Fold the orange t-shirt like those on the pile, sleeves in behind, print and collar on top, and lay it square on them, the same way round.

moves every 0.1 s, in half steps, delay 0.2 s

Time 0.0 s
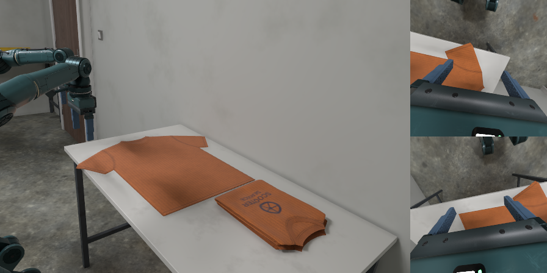C521 R403599492500600500434500576110e379558421 L357604576500600499435501576110e283563584

hold
B502499500
B506495500
B512489500
B518484500
B524480500
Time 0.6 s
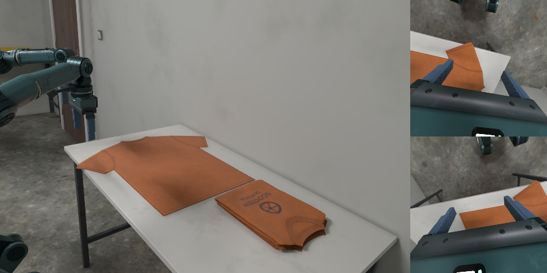C521 R406599492501600500434500576110e382558421 L360604576501600499435501576110e287563584

B529476500
B533472500
B537469500
B540467500
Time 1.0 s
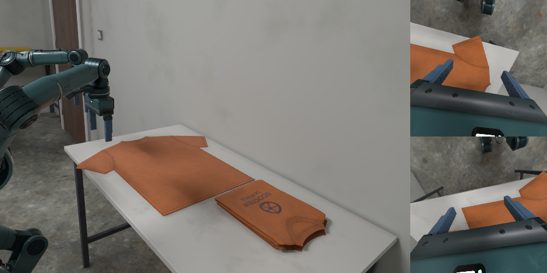C521 R423599492501600500434500576110e398558421 L376604576501600499435501576110e303563585

B541465500
B541464500
B542464501
B541466501
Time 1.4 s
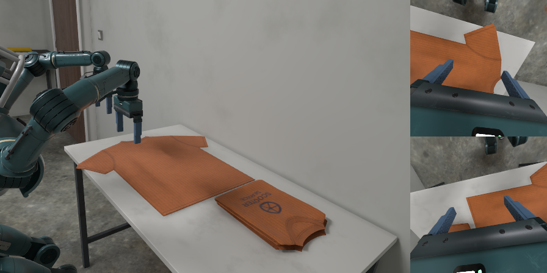C521 R444599492501600500434500576110e416558421 L397604576501600499435501576110e320563585

B539467500
B537469500
B533472500
B529475500
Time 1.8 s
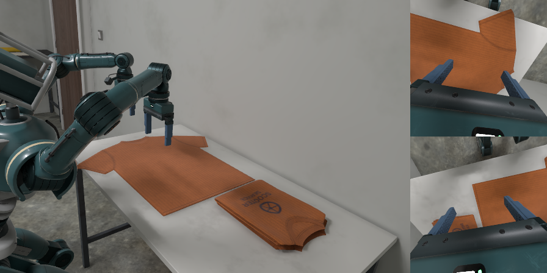C521 R470599492500600500434500575110e446558422 L423604576500600499435501576110e350563585

B525479500
B520484500
B513489500
B507493500
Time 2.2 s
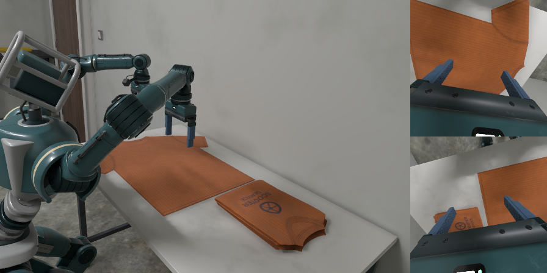C521 R485599492500600500434500575110e461558422 L438604577500600499435501576110e365563585

hold
hold
hold
hold
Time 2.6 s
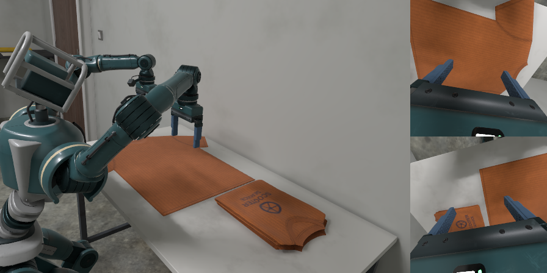C521 R488599492500600500434500575110e463558422 L441604576500600499435501576110e367563585

hold
B497500500
B488500500
B473500500
B459500500
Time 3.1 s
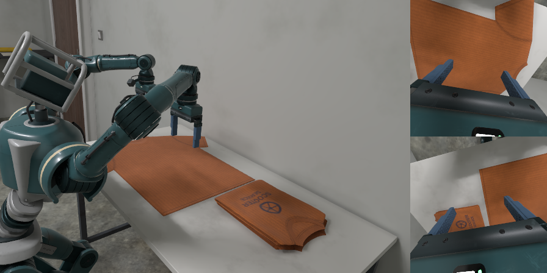C521 R487599492500600500434500575110e463558421 L440604576500600499435501576110e367563585

B449500500
B446500500
B448500500
B457500500
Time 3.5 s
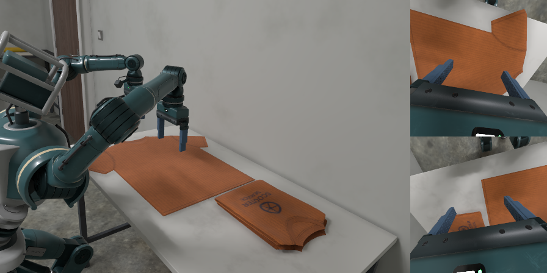C521 R472599479500600500434500575110e445558407 L425604564500600499435501576110e350563570

B470500500
B486500500
hold
hold
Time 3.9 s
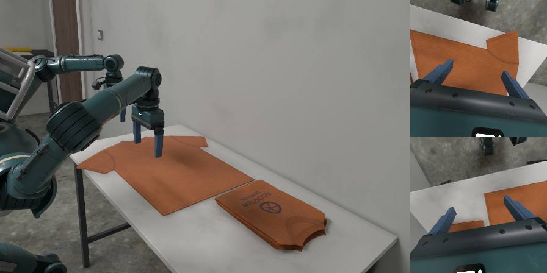C521 R459599468501600501434500575110e435558398 L412604553501600499435501576110e339563561

hold
hold
hold
hold
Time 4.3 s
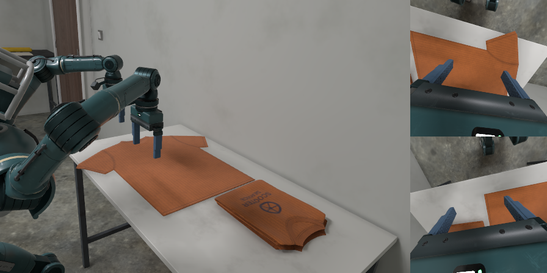C521 R459599468500600500434500575110e435558398 L413604553500600499435501576110e339563561

R505506505500506500500 L489506506
R509510513500514500495e510504510 L478510510502500498495
R512514518500518500500e513506514 L472514516503500495500
R514516518500518500496e513506516 L470516516504500497492
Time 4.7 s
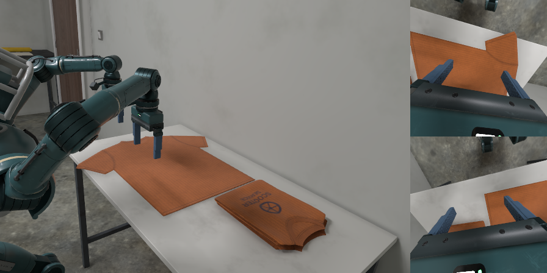C521 R460600469500600500438500579105e436558399 L410605554501600500435501576110e336563563

R514518518500520500500e513506516 L469518516504500497500
R514522520500522500496e516508517 L467520517504500497495
R514524520500524500500e514506518 L465522517503500495500
R516526521500526500495e516510517 L463526519503500495496
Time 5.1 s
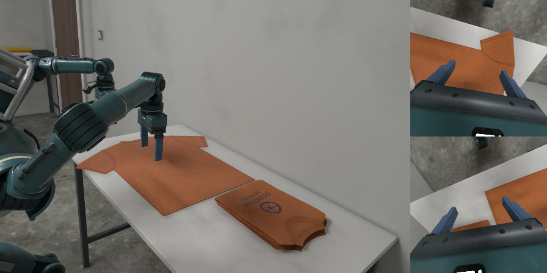C521 R463604474500600500451500587097e439559403 L403609557504600503435501576097e328564566

R516528521500526500500e522516518 L461528520503500495500
R514532522500528500496e522518518 L463528519503500495495
R514532522500528498500e518512517 L465530519504502497500
R516536521500530498495e518514519 L465534519504502497495
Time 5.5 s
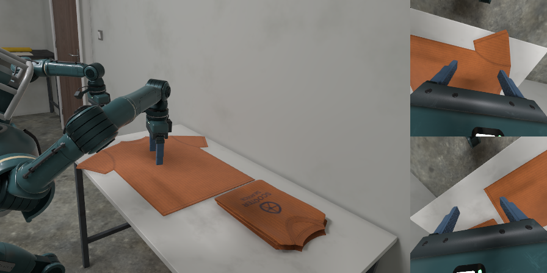C521 R466611479500600500470500595088e443562407 L395615561508600506435501576088e317567571

R516538521500530500500e520520517 L465536519505500495500
R514540520500530500495e521524516 L467536519505500495495
R512540520500530500500e523526514 L469536516505500495500
R512542518502532500496e521526514 L470538516503500495495
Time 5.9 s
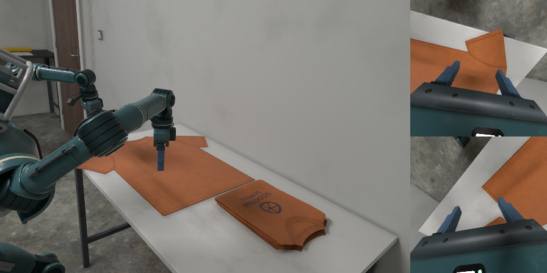C521 R469618483500600500490500600079e446565411 L388622565511599509435500576078e310571573

R514544518502532500500e515518513 L474540513503500495500
R511546516500532500495e511512516 L476540513505500495495
R511546514500530500500 L478542512505500495500
R509546513500530500495 L480542512505500495496
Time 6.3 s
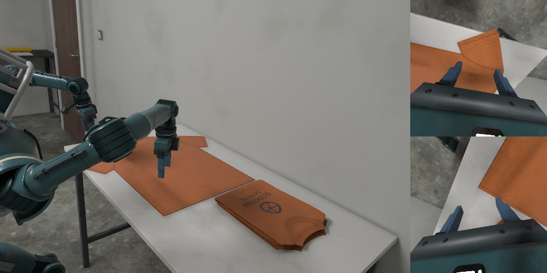C521 R472628487500600500515500599070e450570414 L382631568515598512435500576068e301576576

R509544513500530500500 L483542509503500495500
R506546511500530500497 L485542509503500495497
R506546511500528498500 L487542509505500495500
R506548509500528498497 L489542506503500495497e483536509
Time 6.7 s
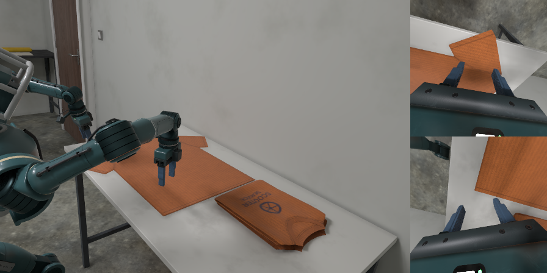C521 R474638490500600500538500593061e452572418 L378641571519597516435500576061e295582578

R505546507500528500500 L491542506503500495500e485536509
R505546507502526500497 L491542506503500495500e487534507
R505546507502524500500 L493542503503500495500e489532506
R503546506500522500500 L494540503503500495496e491530506
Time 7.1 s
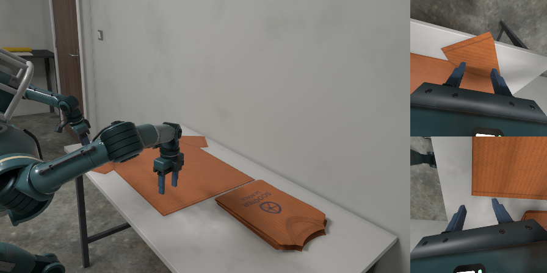C521 R475648492500600500557500582055e454574422 L375650573522596519435500576058e291590579

R503542504500520500500 L494536503e493522503
R501538504500518500496 L494534503502502498500e494516501
R501534504500518500500 L498530502504502497500e494516503
R500530502500516500500 L498526500504500497500e497522505
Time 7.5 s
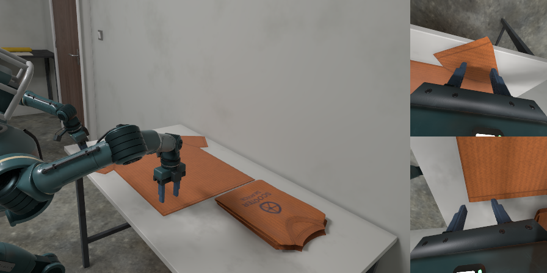C521 R476659493500600500571500570051e455578426 L374660574525595521435500576054e288597581

R502518500 L500514500e498512502
L500504500
R500500500
hold
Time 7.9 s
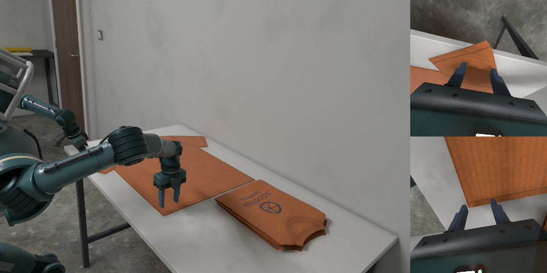C521 R476664494500600500576500565051e456579427 L374663574526594522435500576054e288599581

hold
hold
L500500502
hold
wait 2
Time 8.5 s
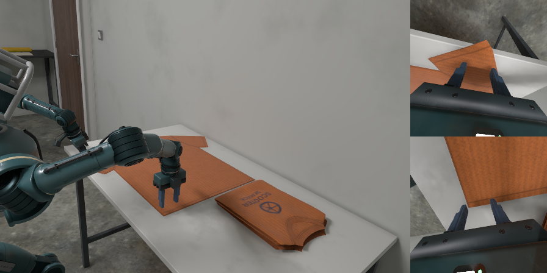C521 R476664494500600500576500565051e456579427 L374663574526594522435500576054e288599581

R500504500 L500504500
R500510500 L502510502
R500516500 L502512502
R500518500 L500514500
R502518500 L500516500
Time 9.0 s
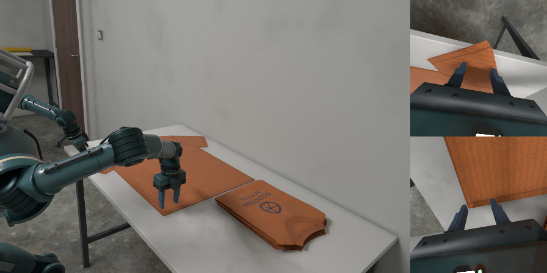C521 R476665494500600500576500565051e456580428 L374665574526594522435500576054e288599581

R502518500 L502516500
R500518500 L502514502e501514504
R500516500 L500514502e498516502
R500514500 L500512502e500510502
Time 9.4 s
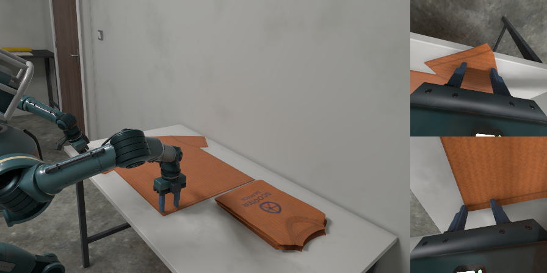C521 R477669494500600500576500565051e457581429 L374668574526594522435500576054e289600582

R500512500 L502508500
L500506500500500500497
L500504500
hold
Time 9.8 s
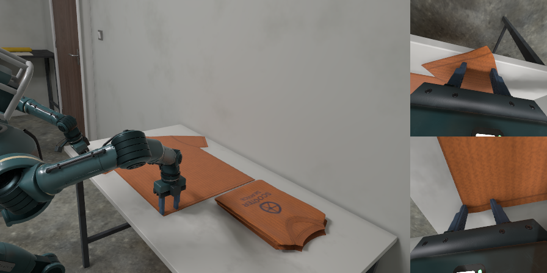C521 R476671494500600500576500565051e457582429 L374670575526594523435500576051e290603582

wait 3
R502506502500500500492 L500504500500500500494
R505506503500500500490 L500504500500500500490
R505506503
R502506502498500502490 L498504500498500502493
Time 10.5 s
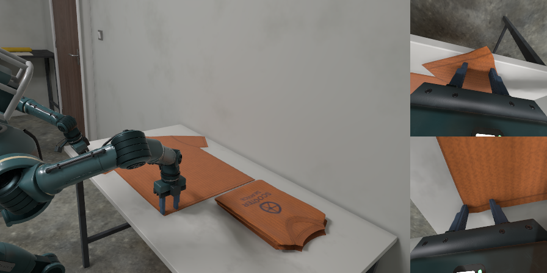C521 R477671494501600501576499565043e457582429 L374670575527594522435500576044e289603582

R505506503e504512501
R505506503498500500496e506514501 L500504500500500500495
R505506503
R504506501500500500494 L500504500500500502494
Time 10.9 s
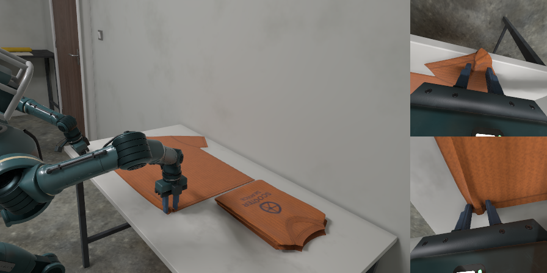C521 R478671495500600500576499565029e458583430 L374670575526594522435500576030e289603582

R505506503
R505506503498500502495 L498504500500500500494
R505506503
R504506501500500500494e504510499 L500504500498500502495
